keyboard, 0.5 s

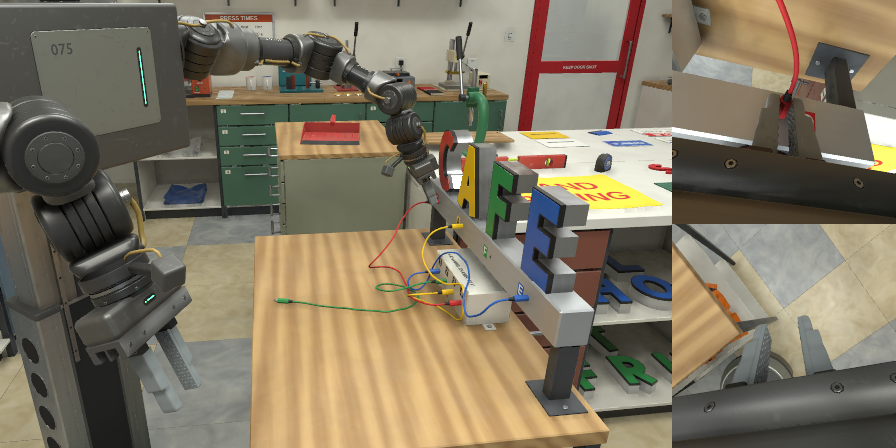R -167 384 467, 39 91 -12, -31 0 -95, 28. L 257 478 1345, 41 91 5, -12 0 99, 11. Base. Camera 637, 0 38 93, 100 0 0

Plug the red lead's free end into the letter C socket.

L> d3 x10
